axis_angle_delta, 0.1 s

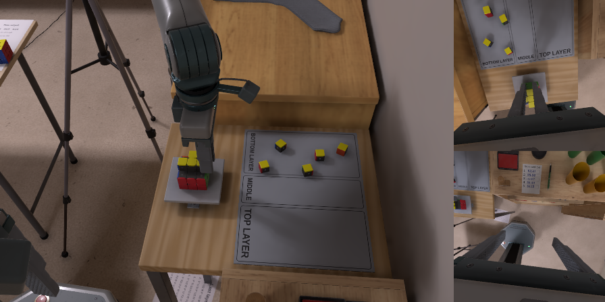R 421 -132 1197, 0 0 -100, 0 -100 0, 128. L 492 301 948, 0 0 -100, 8 -100 0, 17. Base. Camera 648 -197 1603, -14 62 -77, 98 17 -5

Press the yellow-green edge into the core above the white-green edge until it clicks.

right position: 0.1 0.0 0.0
left position: 0.0 -0.1 -0.5; rotation: -1.00 -0.04 0.03 0.2; gripper: 0.0
base: 0.0 0.0 0.0
